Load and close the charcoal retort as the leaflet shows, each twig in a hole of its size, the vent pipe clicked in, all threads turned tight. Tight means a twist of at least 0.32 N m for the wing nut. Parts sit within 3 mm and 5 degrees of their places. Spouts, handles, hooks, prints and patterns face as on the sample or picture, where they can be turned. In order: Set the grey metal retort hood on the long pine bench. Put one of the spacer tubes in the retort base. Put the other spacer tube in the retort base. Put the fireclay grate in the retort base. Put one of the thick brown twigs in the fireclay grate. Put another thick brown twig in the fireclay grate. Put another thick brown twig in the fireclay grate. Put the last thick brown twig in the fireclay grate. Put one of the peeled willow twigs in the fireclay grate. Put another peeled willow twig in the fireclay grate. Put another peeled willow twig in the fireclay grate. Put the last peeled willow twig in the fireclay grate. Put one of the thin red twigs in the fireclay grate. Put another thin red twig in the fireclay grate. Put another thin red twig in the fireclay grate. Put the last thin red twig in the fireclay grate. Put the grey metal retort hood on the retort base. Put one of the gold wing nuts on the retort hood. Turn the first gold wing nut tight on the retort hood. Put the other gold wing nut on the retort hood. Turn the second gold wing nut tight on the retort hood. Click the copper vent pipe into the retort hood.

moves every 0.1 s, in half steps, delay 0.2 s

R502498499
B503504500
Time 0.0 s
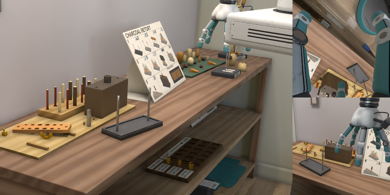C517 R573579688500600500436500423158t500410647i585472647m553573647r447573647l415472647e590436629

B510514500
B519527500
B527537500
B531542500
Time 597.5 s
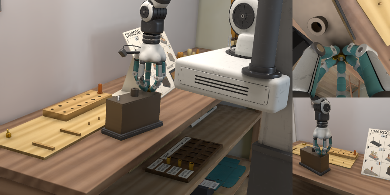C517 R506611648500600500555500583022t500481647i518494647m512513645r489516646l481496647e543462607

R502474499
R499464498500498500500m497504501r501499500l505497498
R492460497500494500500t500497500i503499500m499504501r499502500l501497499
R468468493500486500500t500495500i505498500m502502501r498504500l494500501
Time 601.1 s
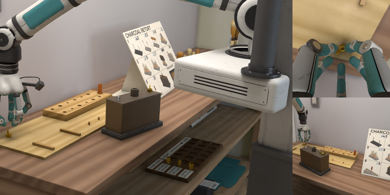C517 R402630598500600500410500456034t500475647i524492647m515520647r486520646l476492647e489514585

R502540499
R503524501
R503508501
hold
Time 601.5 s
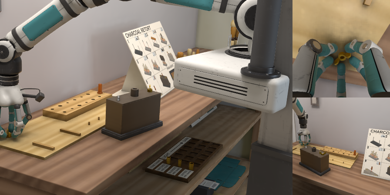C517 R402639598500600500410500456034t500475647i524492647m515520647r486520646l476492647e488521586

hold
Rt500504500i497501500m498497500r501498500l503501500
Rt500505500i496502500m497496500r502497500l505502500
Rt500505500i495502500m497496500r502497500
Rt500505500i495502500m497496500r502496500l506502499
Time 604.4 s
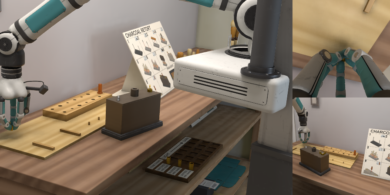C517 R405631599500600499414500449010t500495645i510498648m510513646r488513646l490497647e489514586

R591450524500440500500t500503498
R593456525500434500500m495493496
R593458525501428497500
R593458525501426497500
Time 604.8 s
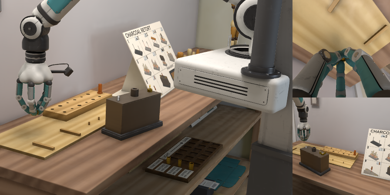C517 R423620604500600499442499419012t500494645i510498648m510514647r488514646l489497647e498493588

R593456525500424500500
R593456525500424500500
R593458525501424497500
R593458525501426497500
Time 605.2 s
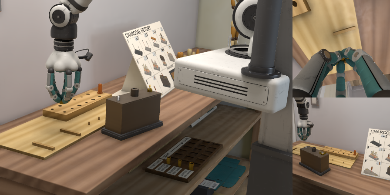C517 R443611609500600500494500400012t500494645i511498648m510514647r488513646l489497647e511477590

R593458525499430498500
R596460526500434500500
R594464527500440500500
R586474524501452497500
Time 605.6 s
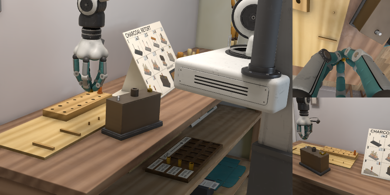C517 R463602615500600500546500411012t500494645i511498648m510514647r488513646l489497647e525465591

R575488518501464497500
R550502512500476500500
R525512506500486500500
R511510504
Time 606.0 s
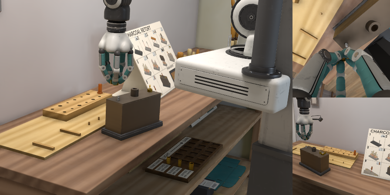C517 R480598619500600500573500431012t500494645i511498648m510514647r488513646l489497647e538458590

hold
hold
hold
R501506502r505494497
R497516504
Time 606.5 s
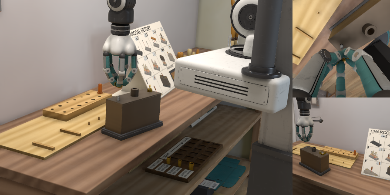C517 R482600620500600500575500434012t500494645i511498648m510514647r488513646l489497647e539458591

R497524504
R501526502
R503524501
R503518501
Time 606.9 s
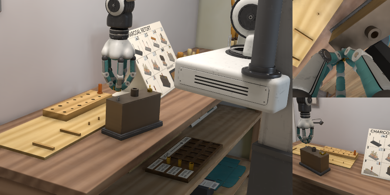C517 R481604620501600500575500434012t500494645i511498648m510514647r488513647l489497647e536460592

R503514501
R503512501
R503510501r506494496
R503510501
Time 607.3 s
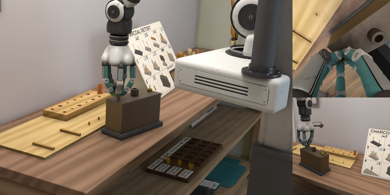C517 R481609620501600500575500434012t500494645i511498648m510514647r488513647l489497647e533462594

Rt500504498m495491495
Rt500505498i488502493m495490494r506492495l511503494
Rt500505497i487502492m494489493l512503493
Rt500506497i486502492m493488493r507490494l514503493
R501504502500508500500t500507496i485503491m493487492r508489493l515504491
R504504503500544500500
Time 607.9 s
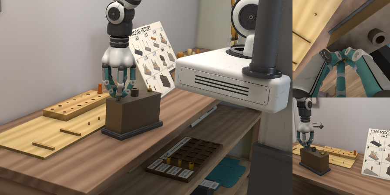C517 R481610620500600500575500434012t500495645i511499648m510515647r489514647l489498647e532462595

R506504504500584500500
R508504503500602500500r506489494l514503492
R508504503500606500500t500503498i490501494m496491495r503493496l509501495
R510504502500608500500
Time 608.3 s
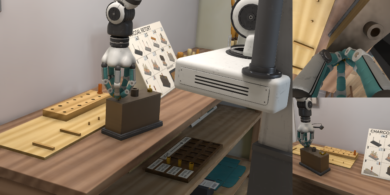C517 R482610621500600500551500414011t500495645i511499647m510514647r489514647l489498647e532462595

R509504500500608500500r503492496
R508502498500608500500t500504498i488502494m495491495r504491496l511502494
R510502498500608500500t500505497i487503493m494490494r505490495l512503493
R507504497500606500500t500506497i486503492m493489493r505489494l513503492
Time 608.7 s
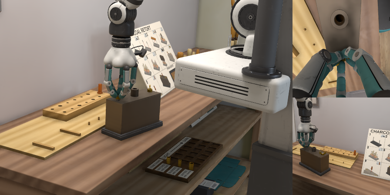C517 R483610621500600500475500403012t500494645i511498647m511514647r489515646l489498647e532462595

R506504495500606500500t500507496i485504491m492488493r506488493l515503492
R506502495500608500500i484504490m492487492l515503491
R506502493500608500500t500506497i486503492m493489494r505490494l513503493
R504504494498606501500t500503498i490502494m496492496r503493496l510502495
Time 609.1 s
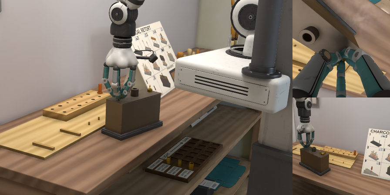C517 R484610620500600500414500450011t500495645i511498648m511514646r489514646l489498647e533462594

R504504494498604501500
R501502493500604500500l510502495
R501502493500602500500t500504498i489502494m495492495r503492496
R499504494500602500500t500505497i488503493m495491494r504491495l512503493
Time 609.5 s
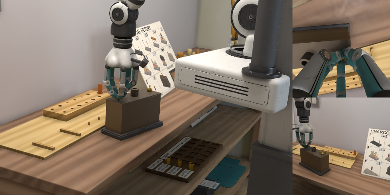C517 R484610619500600500403500526012t500494645i511498648m511513647r489514646l489497647e533461594

R498504496498604501500t500506497i487503492m494490493r505490494l513503492
R498502496498606501500t500507497i486504492m494489493r506489494l514504492
R496502497500608500500t500507496i485504491m493488493l515504491
R496502497500608500500r506488494
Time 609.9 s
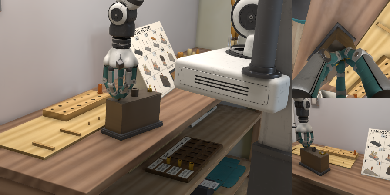C517 R483610618500600500448500585011t500494645i510498647m510514646r489514646l489497647e533462593

R497502499501606502500t500504498i488502493m495490495r504491495l512502494
R496502502501606502500m496491495l511502494
R496502502498608501500i489502494r504491496
R497504504498608501500i488502493m495490494r504490495l512502493
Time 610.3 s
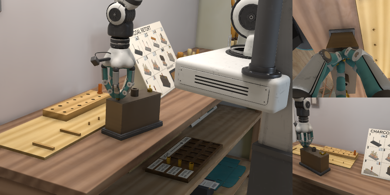C517 R482610618500600501533499594011t500495645i510498647m510514647r489514646l489498647e532462593

R497504504500608500500t500505497i487503492m495489494r505489494l513503493
R500502504500606500500t500506496i485503491m494488493r505488493l514503492
R500502504501606502500t500507496i484503491m493486492r506487493l515503491
R501504506501608502500t500507496i484503490r506486493l516503491
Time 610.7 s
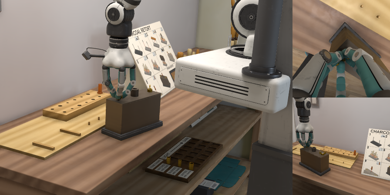C517 R481610618500600500586500551011t500495645i511498647m510514647r489514647l489498647e531462594

R503502505500588500500
R501502502500546500500
Rt500508496i483504490m491487492r510488492l517504490
Rt500508495i482504489m490486491r510487491l518504489
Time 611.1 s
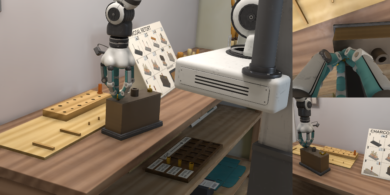C517 R481610620500600500598500480010t500495645i510498647m510514647r489514647l489498647e531462594

Rt500509494i481505487m489486489r511486490l518504488
R503498501
Rm489485490
Rt500508495i481504488
hold
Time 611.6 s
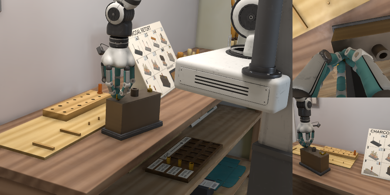C517 R481610620500600500597500475009t500496644i510499647m509514646r490514646l490498647e532462594

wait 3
Ri482505488
Rt500507495m490486490r510487490l517504489
Rt500502497i489503492m493490493r508490493l510503493
Rt500491500i501499497m498497497r503497497l498499497
R503498501t500485502i510497500m502502500r499502500l490497500
Rt500486502i510497500m502503500r499503500l490497501
Rt500490502
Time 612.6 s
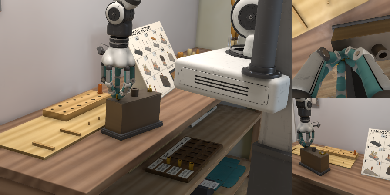C517 R481610620500600500597500475013t500492643i512497646m510514646r489514646l488497646e532462594

Rm502502501r499501501l497499501
Ri501499500m501500500
Rt500500501
Rr500499500
Ri499500500l501499500
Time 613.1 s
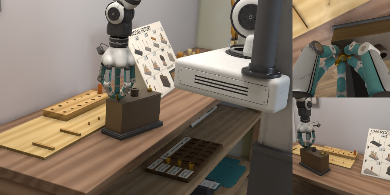C517 R481610620500600500597500474025t500479647i520494647m512516646r488517647l480495647e532462594

R502496499500498500500
R502480499500492500500
R502466499500482500500
R502472499500472500500
R501488497500460500500
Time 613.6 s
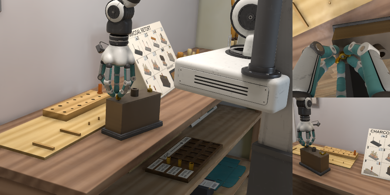C517 R481607620500600500598500479025t500480647i520494647m512516646r488516647l480494647e533462594

R501496497500436500500
R503498496500410500500
R507498497500398500500
R507498497500396500500
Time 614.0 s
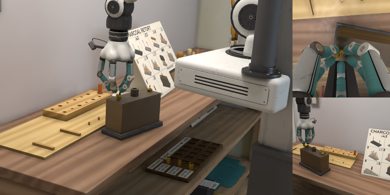C517 R481605619500600500596500528025t500480647i520494647m512516646r488516647l480494647e535460592

R505498497500396500500
R505500497500394500500
R505500497500394500500
R506498499500396500500
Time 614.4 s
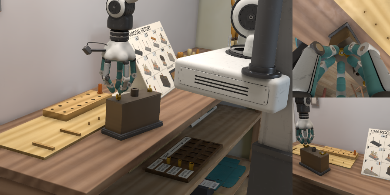C517 R481605618500600501556500583025t500480647i520494647m512516646r488516647l480494647e535460592

R506498499500396500500
R504498500500394500500
R505498502500394500500
R505498502500396500500
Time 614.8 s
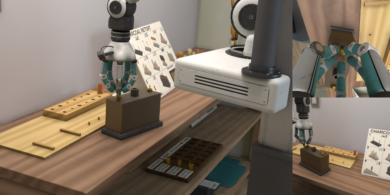C517 R482605618500600500481500598025t500480647i520494647m512516646r488516647l480494647e536459591

R504498500500396500500
R504498500500396500500
R504498500500394500500
R505498502500394500500
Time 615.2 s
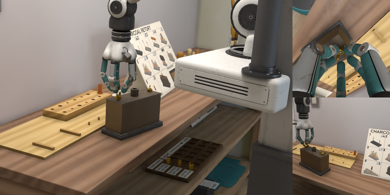C517 R483605618500600500417500556025t500480647i520494647m512516646r488516647l480494647e536459592

R505498502500396500500
R504498500500396500500
R504498500502394499500
R505500502502394499500
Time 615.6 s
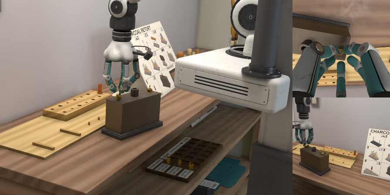C517 R483605618500600500402500481025t500480647i520494647m512516646r488516647l480494647e536459592

R505500502500396500500
R505498502500396500500
R505498502500396500500
R505498502500394500500
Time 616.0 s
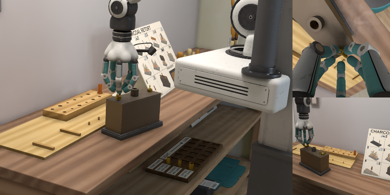C517 R483605619500600500445500417025t500480647i520494647m512516646r488516647l480494647e536459592

R504498503500394500500
R504498505500396500500
R504498505500398500500
R504498503500426500500
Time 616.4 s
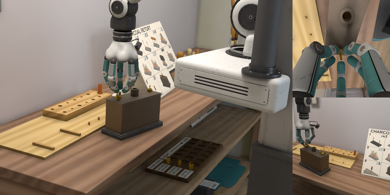C517 R484605619500600500521500402025t500480647i520494647m512516646r488516647l480494647e537459592

R503498501500468500500
hold
hold
R504516500
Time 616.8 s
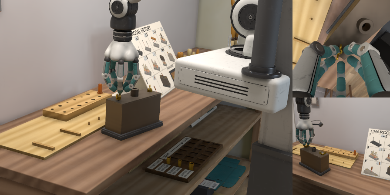C517 R484605620501600500560500420025t500480647i520494647m512516646r488516647l480494647e536459592

R504530500
R503524501500508500500
R502510499501520502500
R503502496501552502500
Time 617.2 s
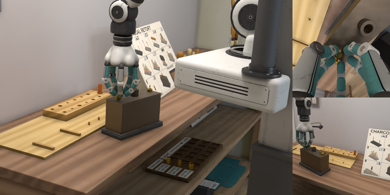C517 R484609620501600500559500419025t500480647i520494647m512516646r488516647l480494647e534461594

R503498496500586500500
R502498495498600501500t500501500
R500498496500604500500r500499499
R500498496500604500500r499499499
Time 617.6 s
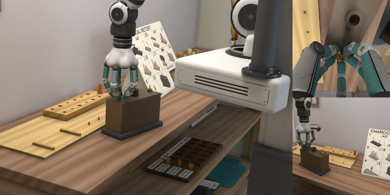C517 R484610619500600500516500401025t500479647i520494647m512516646r489517647l480494647e533461594

R500498496500604500500t500501499
R498498496500604500500
R497498499500602500500
R497498499501602502500t500502499
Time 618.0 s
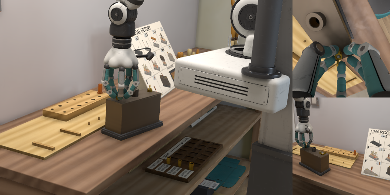C517 R483610618500600500434500425025t500479647i520494647m512516646r489516646l480494647e533461593

R497498499501604502500
R498498501500604500500
R498498501498604501500r499499500
R496498502500604500500
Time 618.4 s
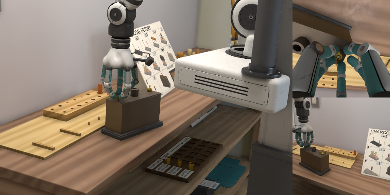C517 R482610618500600500402500482025t500480647i520494647m512516646r489516646l480494647e532462593

R497498504500602500500
R500498504500602500500
R501498506501604502500
R501500506501608502500
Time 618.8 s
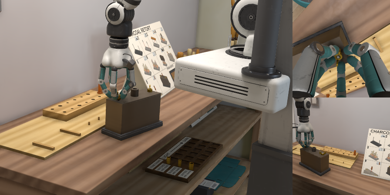C517 R481610618500600500417500556025t500480646i520494647m512516646r488516646l480494647e532462593

R503498505500608500500
R503498505498608501500
R504500505500608500500t500502500
R505498506500608500500r499498500
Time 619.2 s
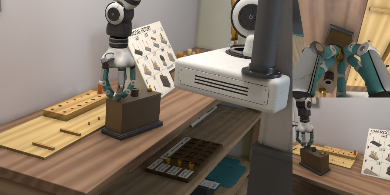C517 R481610619500600500482500598025t500480646i520494647m512516646r488517646l480494647e532462594

R506498504500608500500
R508498503501608502500
R508498503501608502500
R507498501500606500500
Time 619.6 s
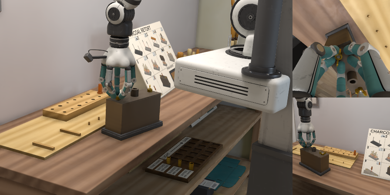C517 R482610620500600500559500580024t500481647i520494647m512516646r488516647l480494647e532462595

R509500500500604500500t500501499
R509500500500604500500
R508498498500600500500
R506498499500568500500
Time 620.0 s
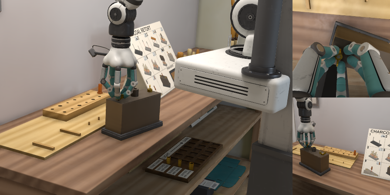C517 R483610621500600500599500514024t500481647i520494647m512516646r488516647l480494647e532462595

R504498500500528500500
hold
Rt500501499
hold
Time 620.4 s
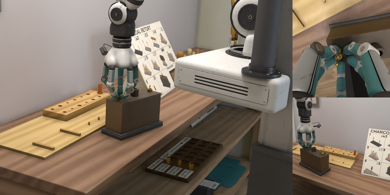C517 R484610620500600500596500474024t500480647i520494647m512516646r488516647l480494647e533462595

R502484499501492502500
R500466500501482502500t500501500r500500501
R501468502500472500500
R501484502499464498500t500499501r501500500
R498496501500440500500r501500499
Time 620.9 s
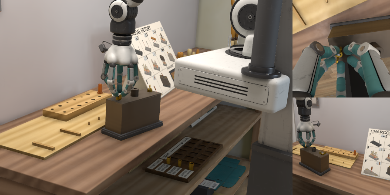C517 R483607620500600500598500480024t500481646i520494647m512516646r488515647l480494647e535460593

R499498498500412500500
R499498498500398500500r500501500
R499498498500394500500
R501500497500392500500
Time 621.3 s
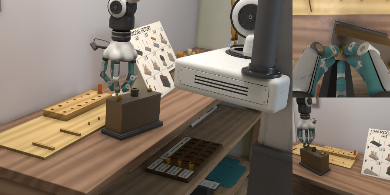C517 R483605620500600500597500525024t500480647i520494647m512516646r489515646l480494647e536460593

R501500497500392500500
R502498499500392500500
R504498498498392501500
R504498498498394501500
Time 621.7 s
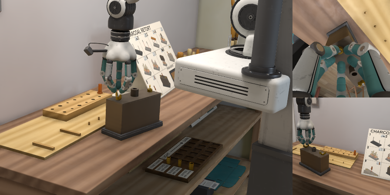C517 R482605620500600501549499587024t500480647i520494647m512516646r489516647l480494647e535460592

R504498498500396500500
R502498499500396500500
R502498499500396500500
R504498500500398500500
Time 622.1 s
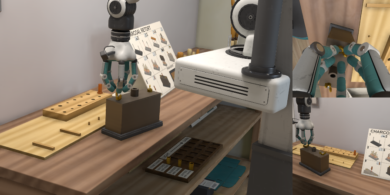C517 R482605620500600500472500596024t500480647i520494647m512516646r489516647l480494647e536460592

R504498500500398500500
R502498499500398500500
R502498499500398500500
R503498501500398500500
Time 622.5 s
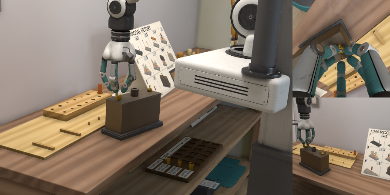C517 R482605619500600500413500549024t500480647i520494647m512516646r489516647l480494647e536460592

R503498501500396500500
R502498499500394500500
R502498499500392500500
R502498499500392500500
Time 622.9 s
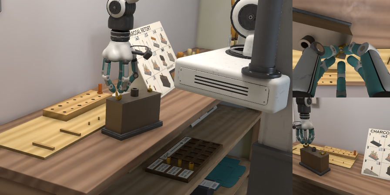C517 R482605619500600500403500474024t500480647i520494647m512516646r489516647l480494647e535460592

R501498497500392500500
R501498497500394500500
R501498497500394500500
R503498496498392501500
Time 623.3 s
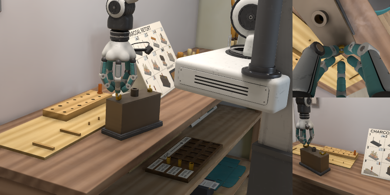C517 R482605619501600500452500412024t500480647i520494647m512516646r489516647l480494647e535460592

R503498496498392501500
R505498497501392502500
R505500497501402502500
R504498498500442500500
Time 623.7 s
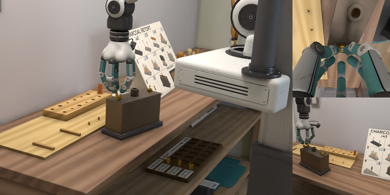C517 R481605618500600500540500408024t500480647i520494647m512516646r489516647l480494647e535460592

R502498499
R502498499500498500500
hold
R504502500
